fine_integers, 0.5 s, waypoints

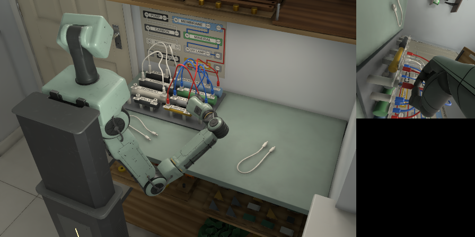R 642 -81 130, 93 17 -31, -10 96 25, 0, tips 23 47 128, 25 64 131, 8 54 75, -13 52 67. Base. Camera -666 -654 1249, 67 36 -65, 44 -90 -4
64173,-8097,12977,776,18949,3083,0,2328,4678,12817,2498,6412,13069,816,5401,7534,-1348,5178,6685,0,0,0

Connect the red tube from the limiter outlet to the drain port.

64062,-7971,12686,584,20203,3211,0,2573,6857,11447,2997,4225,11597,814,5382,7470,-1345,5175,6693,1,0,1
